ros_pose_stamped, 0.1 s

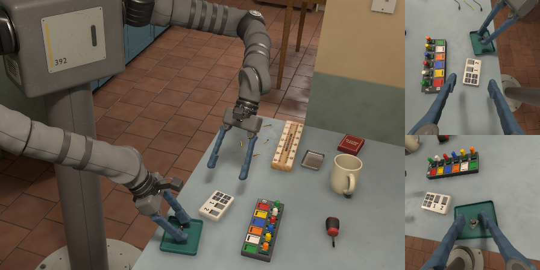R 591 20 38, 29 47 -83, 70 -70 -16, 38. L 536 212 106, 20 -48 -85, -93 -38 -1, 82. Camera 1327 -534 940, -64 53 -56, 61 79 4
right_pose: {position: {x: 0.5906, y: 0.0196, z: 0.0382}, orientation: {x: -0.893, y: -0.344, z: -0.229, w: 0.177}}
right_gripper: {position: 0.0380}
left_pose: {position: {x: 0.5358, y: 0.2124, z: 0.1058}, orientation: {x: 0.799, y: -0.537, z: 0.228, w: 0.149}}
left_gripper: {position: 0.0816}

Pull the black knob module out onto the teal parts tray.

right_pose: {position: {x: 0.5884, y: 0.0151, z: 0.0582}, orientation: {x: -0.894, y: -0.343, z: -0.230, w: 0.176}}
left_pose: {position: {x: 0.5359, y: 0.2124, z: 0.1056}, orientation: {x: 0.799, y: -0.537, z: 0.228, w: 0.149}}
